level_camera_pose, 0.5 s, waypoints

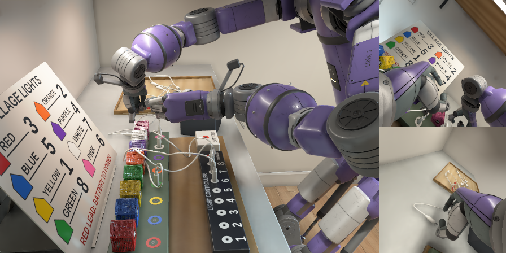R -173 411 990, 0 100 0, -3 0 100, 12, tips 17 28 106, 18 67 108, 6 43 74, -10 41 66. L -78 279 806, -61 17 78, 79 0 61, 13, tips 17 -27 107, 18 -67 108, 7 -44 74, -10 -40 66. Base. Camera 465, -1 40 92, 100 1 0
R457603498500600500497500600012t500500500i500500500m500500500r500500500 L481570451439517578579500561013t500500500i500500500m500500500r500500500 B500500500

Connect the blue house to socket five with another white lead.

R456618498500600500507500600012m499500500r500500499 L481570451440517578579500561013
